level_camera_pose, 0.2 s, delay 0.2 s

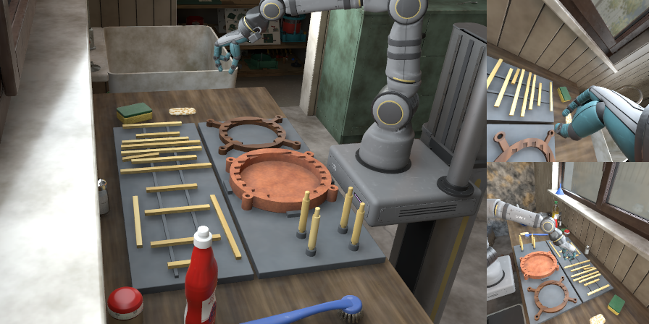R -13 534 1380, -3 100 2, -92 -3 39, 9, tips 13 24 105, 13 53 105, 5 37 62. Base. Camera 779, 3 51 86, 100 -6 0
R497634595497600502408497539009t500500500i500500500m500500500 B500500500

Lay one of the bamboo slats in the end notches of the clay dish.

R477643596495600504428493569002t499502499i499501500
